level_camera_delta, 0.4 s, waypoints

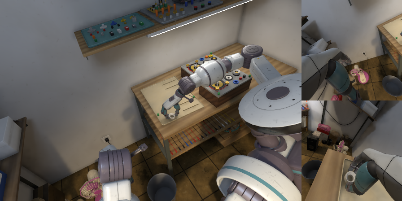R 2 910 775, 0 100 0, -99 0 -12, 36, tips 21 27 154, 34 83 155, 9 83 154. L -232 651 308, 0 100 0, 69 0 -72, 119, tips 21 14 152, 30 -130 154, 6 -130 154. Base. Camera 944, -11 69 72, 99 16 0

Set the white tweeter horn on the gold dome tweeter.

R500480500500500500486t500509499i499495499m500497500 L500500499 B500500500
